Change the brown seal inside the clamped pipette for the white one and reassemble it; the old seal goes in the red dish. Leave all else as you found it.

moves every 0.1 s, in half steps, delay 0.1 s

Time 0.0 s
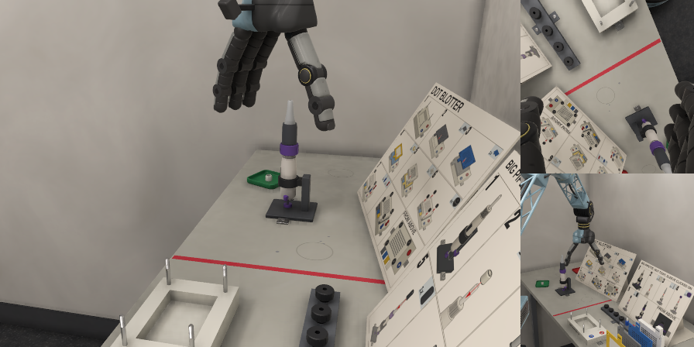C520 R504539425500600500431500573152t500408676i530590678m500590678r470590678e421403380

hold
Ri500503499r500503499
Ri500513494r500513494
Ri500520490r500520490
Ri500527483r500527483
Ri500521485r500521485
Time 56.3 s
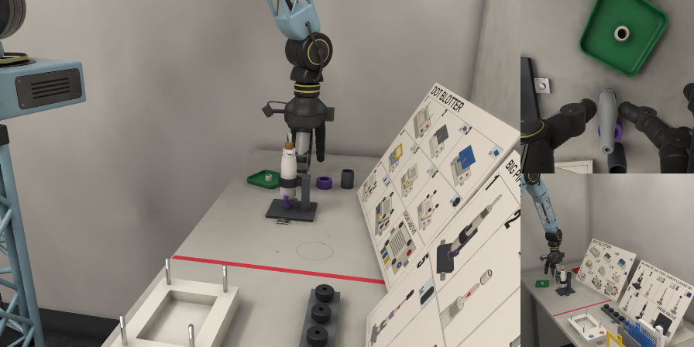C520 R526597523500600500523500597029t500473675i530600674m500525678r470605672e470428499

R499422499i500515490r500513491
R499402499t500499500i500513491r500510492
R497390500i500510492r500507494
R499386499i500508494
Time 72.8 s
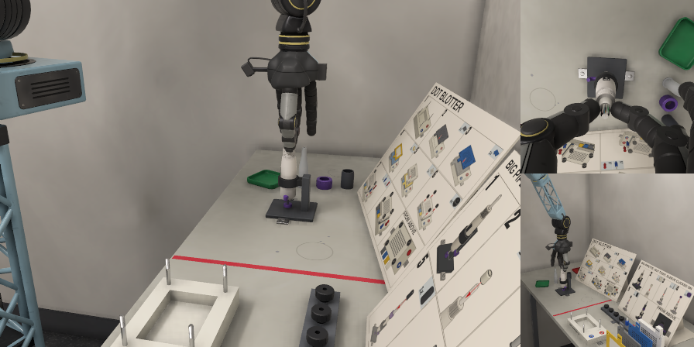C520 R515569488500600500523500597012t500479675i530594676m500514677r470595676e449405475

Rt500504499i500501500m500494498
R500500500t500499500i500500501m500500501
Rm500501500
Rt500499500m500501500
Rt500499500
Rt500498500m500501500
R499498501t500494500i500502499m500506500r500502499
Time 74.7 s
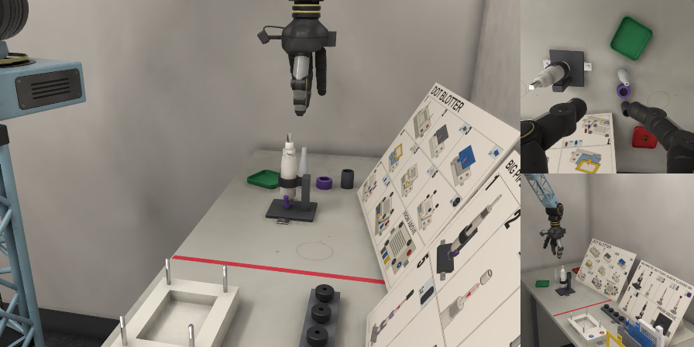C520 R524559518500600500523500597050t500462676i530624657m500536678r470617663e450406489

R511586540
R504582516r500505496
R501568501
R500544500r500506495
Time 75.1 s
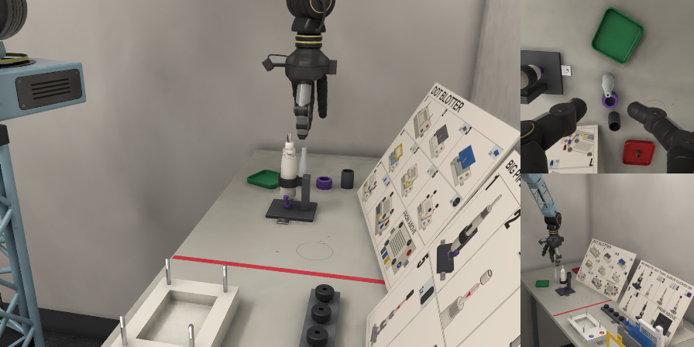C520 R526575523499600500523500597050t500462676i530624657m500536678r470619662e459415494

Rr500505496
Rr500505496
hold
R500500500
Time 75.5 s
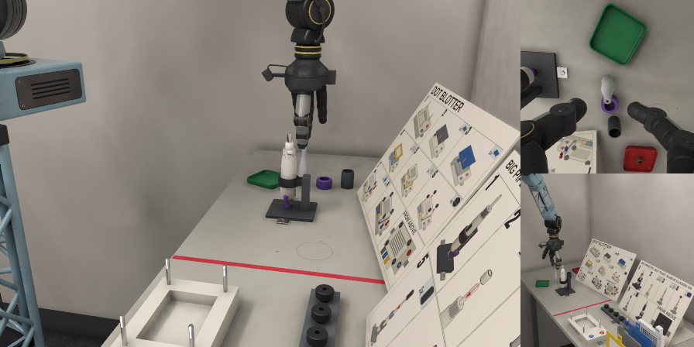C520 R526577523500600500523500597050t500462676i530624657m500536678r470623658e460416494

R500506500t500501500m500499500
R500534500t500505500m500495500
R503566500t500508500m500492500
R503586500t500511500m500489500
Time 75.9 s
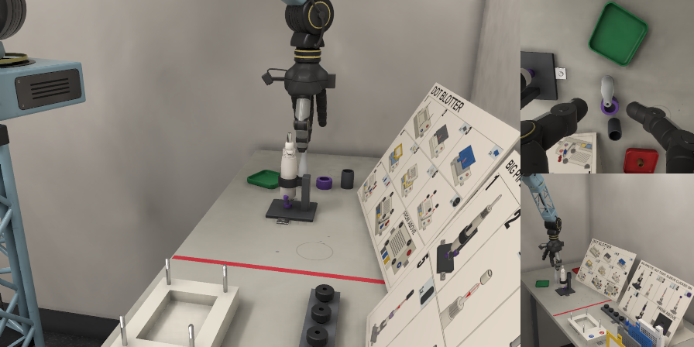C520 R526584523500600500523500597042t500466676i530624657m500531678r470623659e464420496

R501584499t500512500m500489500
R499564499t500508500m500493500
R500544500t500503499i500499501m500495498r500501499
R500522503t500501500i500501500m500499500r500502498
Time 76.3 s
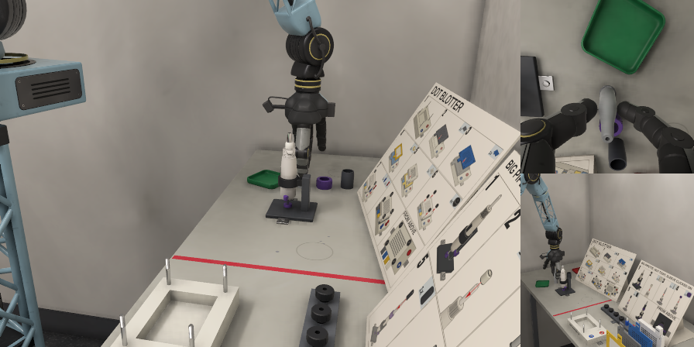C520 R526597523500600500523500597022t500476676i530624657m500521678r470623659e471429498

R499508501t500503500m500497500
Rt500502500i500499501m500498500r500502498
Rt500506498i500496503m500491497r500499501
Rt500510496i500493505m500485494r500495504
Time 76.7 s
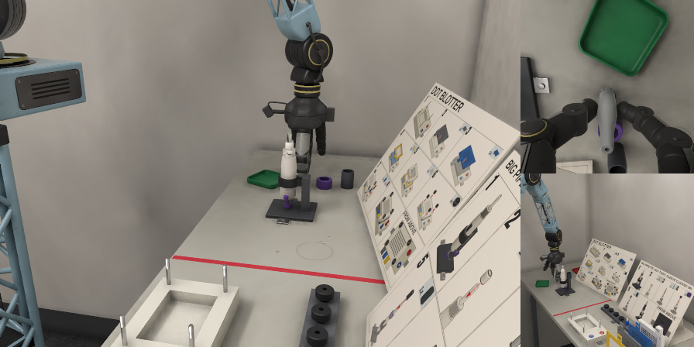C520 R526598523500600500523500597019t500477676i530622660m500520677r470622660e471430499

R499496499i500492507m500485494r500492506
R499478499t500511496i500494505m500485494r500491507
R500456500t500510497i500496503r500492506
R500428500i500496503r500492505
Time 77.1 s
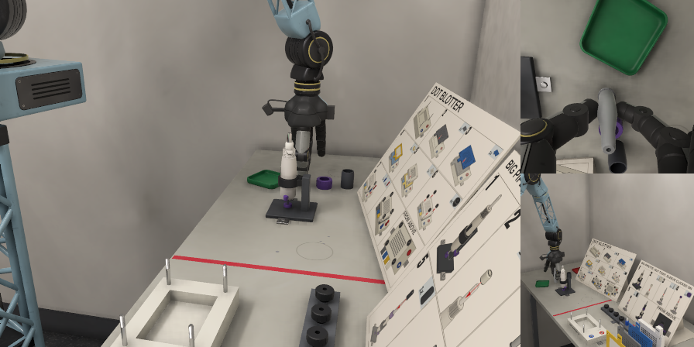C520 R526594523500600500523500597017t500479675i530611668m500519677r470612667e469427498

R499408501
R499392499i500498501r500495503
R499388499r500493504
R500386497
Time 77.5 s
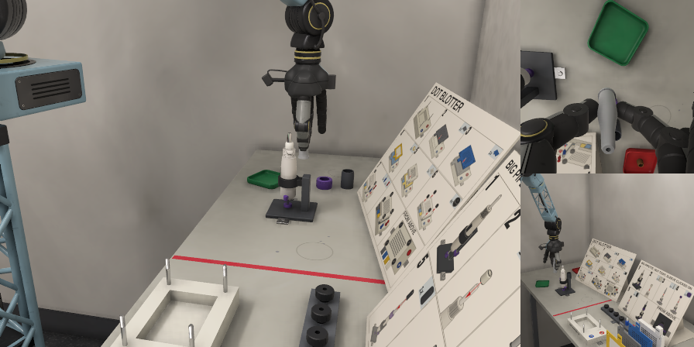C520 R526574523501600500523500597017t500479675i530608670m500519677r470604672e459415494

R499386496i500497502
R493390479i500495503r500497501
R485400456
R477426428i500498501r500497501
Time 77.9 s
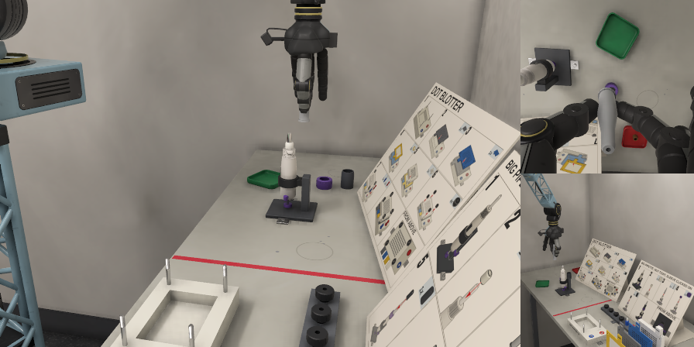C520 R525552519501600500523500597017t500479675i530604673m500519677r470598675e446403489

R471454408i500498501r500496501
R467482395
R467498392
R468516402i500498501
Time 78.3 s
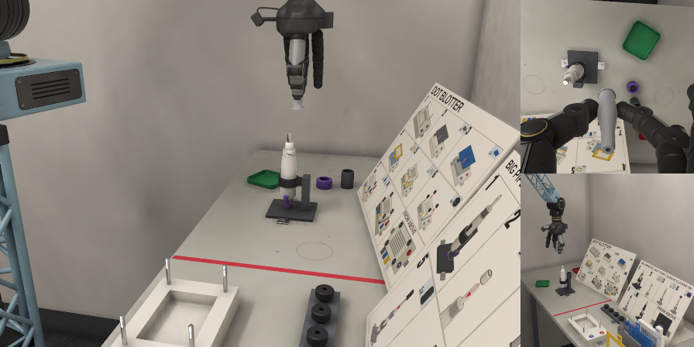C520 R518546499501600500523499597017t500479675i530602673m500519677r470594676e436397480

R472530418
R485538448
R493538473
R497524491
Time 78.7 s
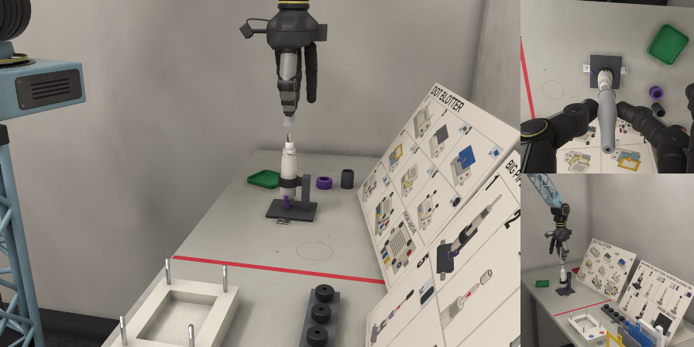C520 R515553487500600500523499597017t500479675i530601674m500519677r470594676e438397475

hold
hold
hold
hold
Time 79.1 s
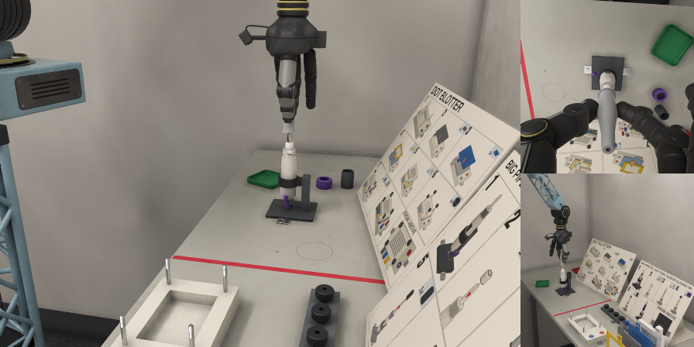C520 R514554487500600500523500597017t500479675i530601674m500519677r470594676e438398475

R501510501
R501518501
R501524501
R501520501
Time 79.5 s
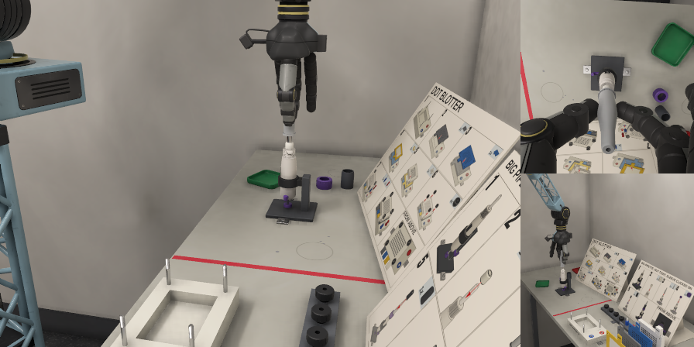C520 R515558487500600500523500597017t500479675i530601674m500519677r470594676e440399475

R500518500
R500516500
R500516500
R500516500
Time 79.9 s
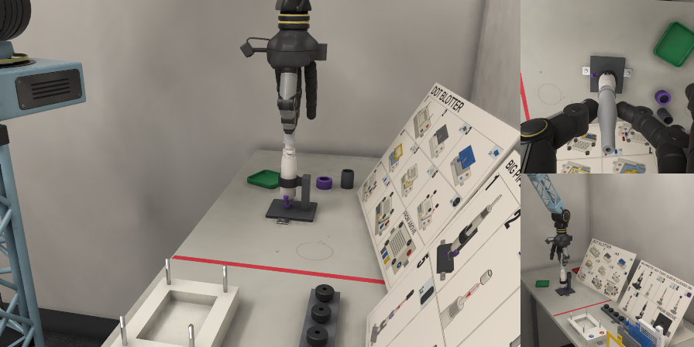C520 R515561487500600500523500597017t500479675i530601674m500519677r470594676e443401475

R499514501
R499514501
hold
hold
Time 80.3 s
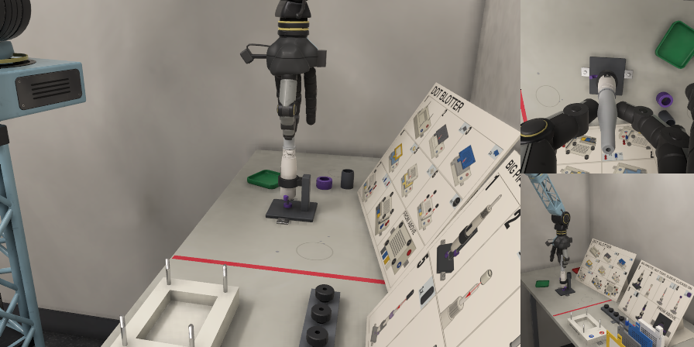C520 R515563487500600500523500597017t500479675i530601674m500519677r470594676e445402475

R500500500
hold
hold
Rt500505499m500492498
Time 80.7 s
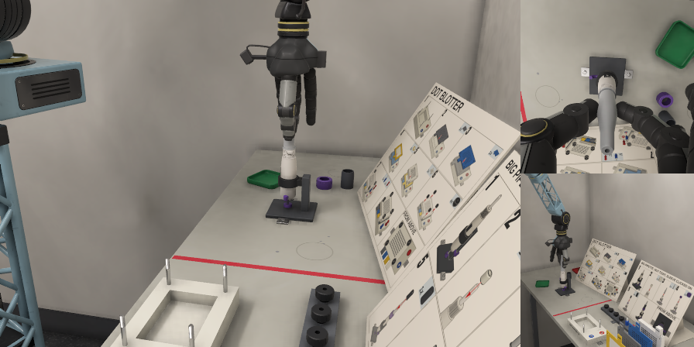C520 R515563487500600500523500597017t500478675i530601674m500519677r470594676e445402475

R500498500t500499500m500499500
Rm500501500
hold
Rt500499500m500501500
Ri500502499r500502499
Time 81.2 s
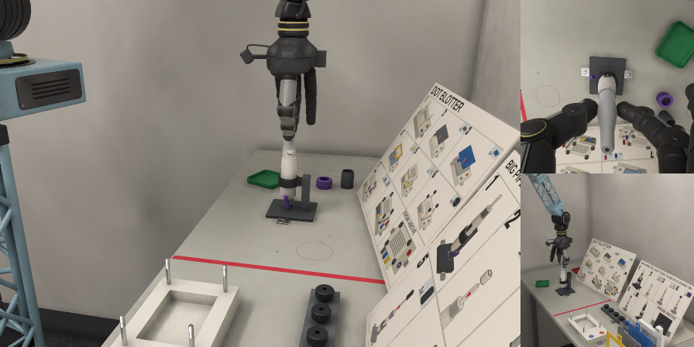C520 R515563487500600500523500597021t500477675i530601674m500521677r470594676e445402475

R500498500t500495500i500503498m500505500r500504498
R500492500t500491500i500513492m500510500r500516492
R500472500t500488500i500514491m500512500r500520489
R500446500t500487500i500513490m500512500r500516490
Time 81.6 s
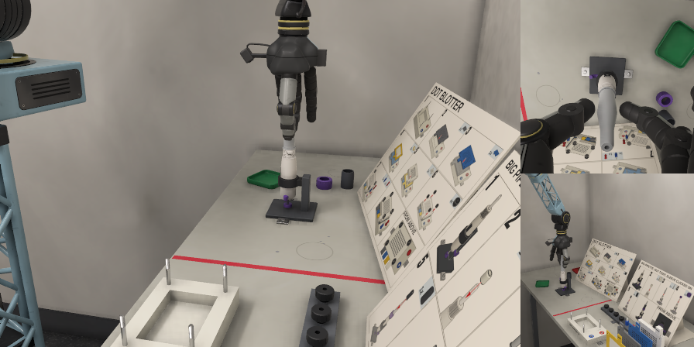C520 R515559487500600500523500597041t500467676i530613666m500531678r470612667e443401475

R499418501t500490500i500510492m500509500r500514490
R501402504i500509492r500510492
R517406526r500507494e458474502
R536424551i500504497
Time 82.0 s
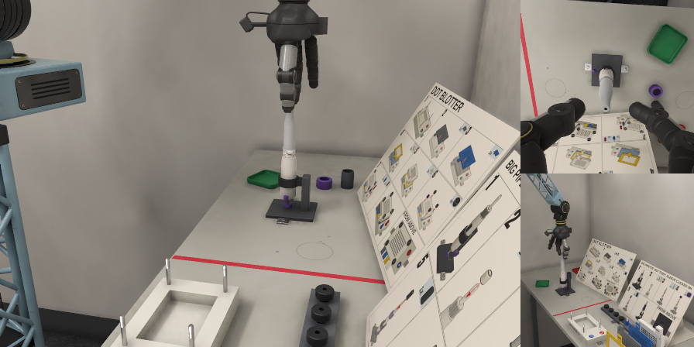C520 R516541490501600500523500597056t500459676i530623658m500538678r470623658e432394476

R554454578r500502498
R563482592
R564502600
R564514597
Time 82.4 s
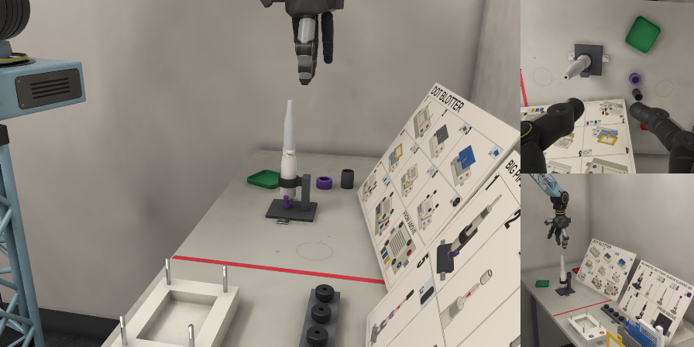C520 R527537506500600500523500597056t500459676i530625657m500538678r470624657e439398482

R559536588
R552560575
R536588551
R521606527
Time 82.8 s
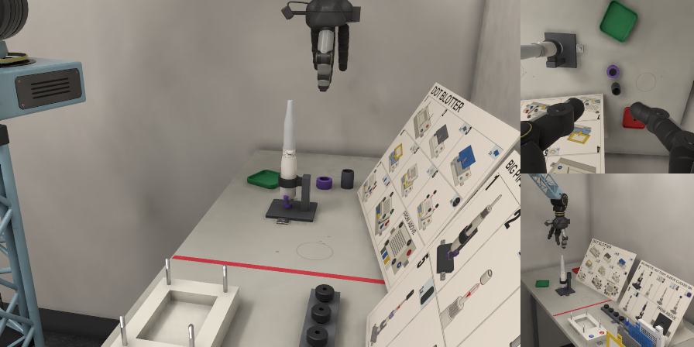C520 R538551522499600500523501597056t500459676i530625657m500538678r470624657e452408490

R507616510
R501618501
R500618500
R499618499
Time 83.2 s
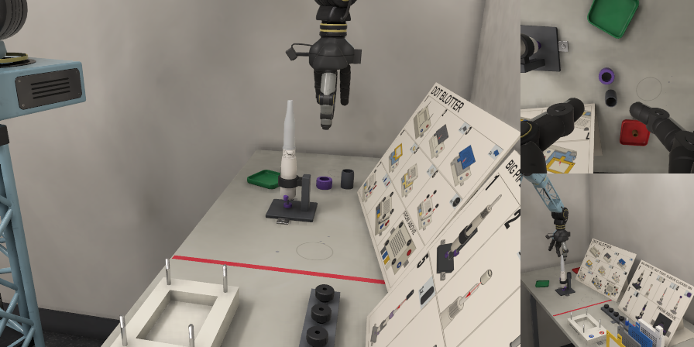C520 R539572523499600500523500597056t500459676i530625657m500538678r470624657e464420493

R499612499
R499604499
R500584500
R499562499
